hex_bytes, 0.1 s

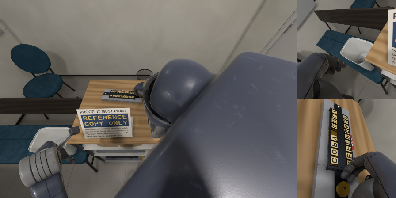R -63 732 565, 0 100 0, -85 0 52, 36, tips 14 21 124, 24 72 125, 7 72 125, -10 40 66, -22 39 59. L -353 542 108, 0 100 0, 88 0 -47, 96, tips 15 12 123, 21 -106 124, 4 -106 125, -13 -107 122, -28 -104 102. Base. Head -62 54. Camera 772, 0 81 59, 100 0 0

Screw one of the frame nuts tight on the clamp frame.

7FC7F980080C7F85999FE800800800800800800800800800800800800800800800800800800800800800000800800800800800800800800800800800800800800800800800800800800
